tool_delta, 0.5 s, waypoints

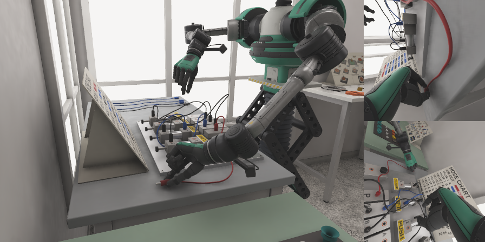R 16 181 919, -15 99 0, -42 -6 -91, 15, tips 15 26 124, 15 68 125, 6 44 74, -10 40 66, -21 39 59. L -30 350 564, -73 64 -23, 30 0 -95, 0, tips 15 -37 124, 15 -60 126, 7 -44 70, -10 -40 62, -21 -40 56. Base. Camera 365, 0 31 95, 100 0 0

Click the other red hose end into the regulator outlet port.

R501500499500500500501t500500500i500500500m500500500r500500500l500500500 L491494424514519451500t502485495i503518494m500500494r500499496l500499497 B500500500
